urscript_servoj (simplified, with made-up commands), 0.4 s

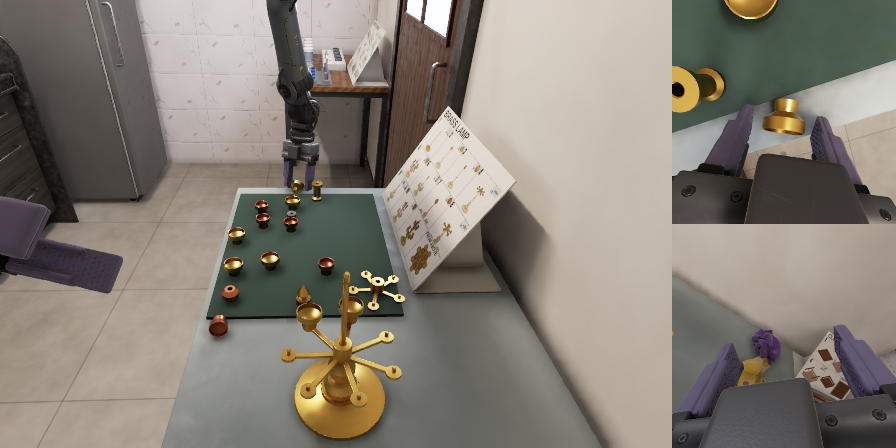R joints -38 12 3 134 -22 -11 -40, 398 -170 430, 89 42 -17, 38 -48 79, 94. L joints -4 61 -97 44 18 31 15, 11 609 25, 7 -26 -96, -99 -10 -5, 58. Torso joints 726. Base. Camera 651 -263 597, -42 72 -55, 85 52 3
right: servoj([-0.6660, 0.2113, 0.0539, 2.3365, -0.3866, -0.1898, -0.7059])
right: rq_move(0)
left: servoj([-0.0690, 1.0631, -1.6973, 0.7602, 0.3088, 0.5388, 0.2617])
left: rq_move(97)
set_torso([0.726])
set_base([0.000, 0.000, 0.0000])

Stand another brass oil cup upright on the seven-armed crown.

left: rq_move(255)
